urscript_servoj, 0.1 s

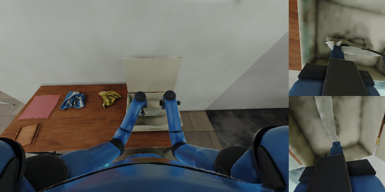R joints -5 8 109 -1 -105 -85, 511 -181 159, 20 0 -98, 98 -1 20, 1. L joints -28 16 99 -5 -103 26, 512 7 159, 21 -1 -98, -1 -100 1, 2. Torso joints 756. Base. Camera 104 -3 874, 60 -2 -80, -4 -100 0
servoj([-0.0899, 0.1401, 1.9033, -0.0181, -1.8396, -1.4819]) # right
rq_move(253) # right
servoj([-0.4936, 0.2706, 1.7241, -0.0958, -1.8036, 0.4579]) # left
rq_move(250) # left
set_torso([0.756])
set_base([0.000, 0.000, 0.0000])

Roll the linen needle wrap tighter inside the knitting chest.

servoj([-0.0900, 0.1393, 1.9043, -0.0183, -1.8381, -1.4819]) # right
rq_move(254) # right
servoj([-0.4936, 0.2708, 1.7243, -0.0957, -1.8043, 0.4588]) # left
rq_move(253) # left
set_base([0.000, 0.000, -0.0001])
